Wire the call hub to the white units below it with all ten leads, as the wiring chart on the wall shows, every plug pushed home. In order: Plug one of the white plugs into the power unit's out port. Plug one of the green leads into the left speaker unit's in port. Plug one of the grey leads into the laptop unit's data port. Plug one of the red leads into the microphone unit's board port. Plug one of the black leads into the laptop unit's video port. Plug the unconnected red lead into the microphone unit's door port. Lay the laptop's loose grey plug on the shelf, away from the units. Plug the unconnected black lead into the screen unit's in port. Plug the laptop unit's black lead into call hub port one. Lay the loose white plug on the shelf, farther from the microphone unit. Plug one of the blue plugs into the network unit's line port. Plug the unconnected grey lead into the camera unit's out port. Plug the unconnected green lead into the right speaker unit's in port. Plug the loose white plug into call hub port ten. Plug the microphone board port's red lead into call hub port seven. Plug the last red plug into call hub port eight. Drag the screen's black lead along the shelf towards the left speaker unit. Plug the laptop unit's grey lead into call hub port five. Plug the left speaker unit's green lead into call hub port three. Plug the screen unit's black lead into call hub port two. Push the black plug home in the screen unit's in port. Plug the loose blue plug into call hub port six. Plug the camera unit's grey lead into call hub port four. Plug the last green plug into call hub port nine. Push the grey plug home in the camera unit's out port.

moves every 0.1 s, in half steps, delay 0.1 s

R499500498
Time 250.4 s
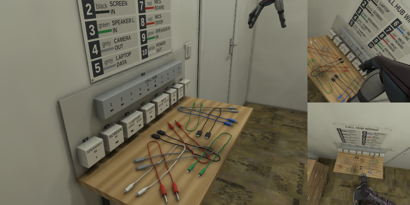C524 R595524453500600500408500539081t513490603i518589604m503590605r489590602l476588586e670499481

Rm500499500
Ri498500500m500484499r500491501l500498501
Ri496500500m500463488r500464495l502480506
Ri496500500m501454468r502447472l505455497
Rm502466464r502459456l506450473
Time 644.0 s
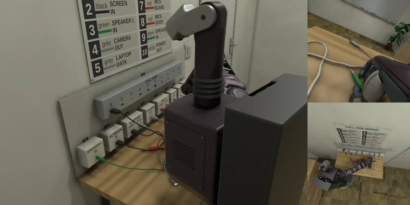C524 R569643517521595522572500430013t514522591i514558592m505536562r492534555l482533550e556557476

Rt501505500i501495500
hold
Ri501495500
Ri500495500
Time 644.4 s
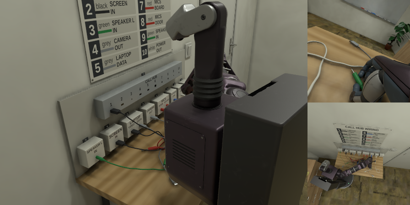C524 R569643517521595522572500430007t515525591i515554592m505536562r492534555l482533550e556557476

Rt500501498i500496498
Rt501510494i502489493m500500498r500500498l500500498
Rt502519489i504483488m500500497l501500498
Rt503520488i504482488r500500497l501500498
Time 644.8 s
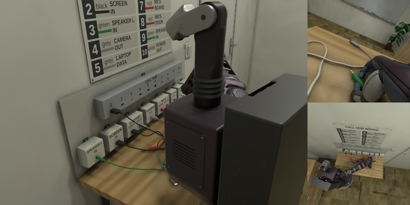C524 R569643517521595522571500430002t515528589i516549590m505536561r492534554l482533549e556557476

R492498497t503518491i504483490m500500497l501501498
R477492493t502513494i503487493r500500498
R462476489t502514493i503486492m500500497r500500498l500500498
R456454488t502513493i503487492r500500498l500500498
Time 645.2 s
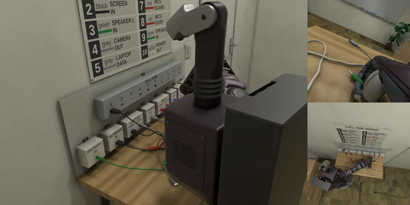C524 R566642517521595522572500430000t515530589i516548590m505536558r492534552l483533547e555557476

R465434488499502498500t502509496i502490495m500500497r500500498
R480420492t502507497i502492496r500500498l500500498
R494422496500500500500t502509496i502491495m500500498r500500498e493448481
R499436498t503511494i502488493m500501498r500501498l500501498e484454481
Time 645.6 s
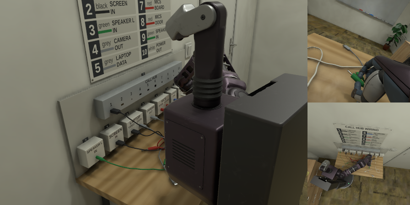C524 R560631515522595522571500430000t514529589i516548591m505536555r492534550l482533545e553549474

R501458497t502508496i500491495e485472487
hold
Rr499501499l500501500
hold
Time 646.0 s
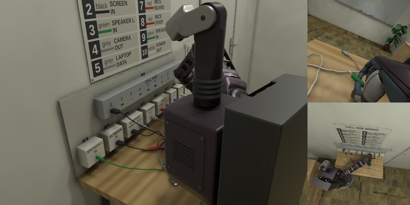C524 R560622515521595522571500430001t514529589i515548591m505537553r492535548l482534543e551542471

hold
hold
hold
R499498498 B498495503
B495486508
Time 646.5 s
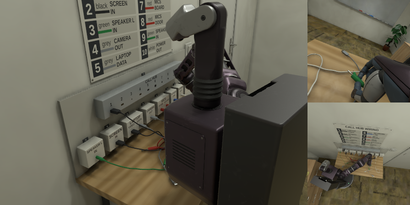C524 R560622515522595522571500430001t514529589i515548591m505537553r491536547l482535543e551542471

B491475515
B488465520
B486456525
B484449529
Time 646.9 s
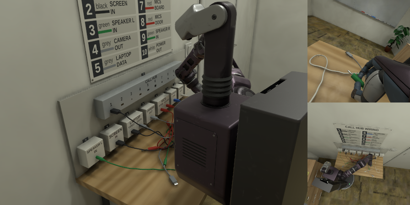C524 R563622519521595523574500433001t514529589i515548591m505537553r491536547l482535543e555542475

B482444532
B480440535
B480439535
B481440534
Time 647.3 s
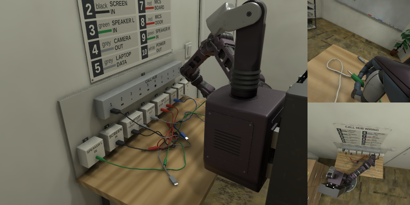C524 R570622531519595524580500439001t514529589i515548591m505537553r491536547l482535543e566542486

B482443533
B483447531
B485455526
B487462521
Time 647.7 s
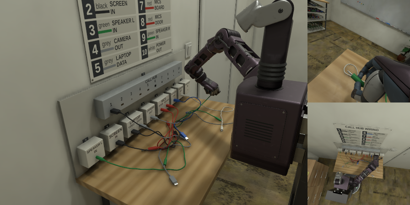C524 R576622544516595526585500447001t514529589i515548591m505537553r491536547l482535543e577542499

B490472516
B494482510
hold
hold
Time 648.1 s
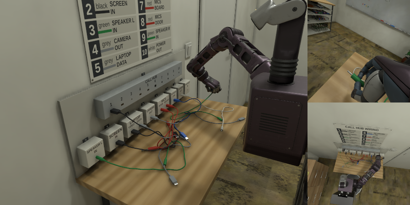C524 R580622551515595527587500451001t514529589i516548591m505537553r491536547l482535543e582542506

Rt503508497r500501500
hold
Rt503510497i502490495
hold
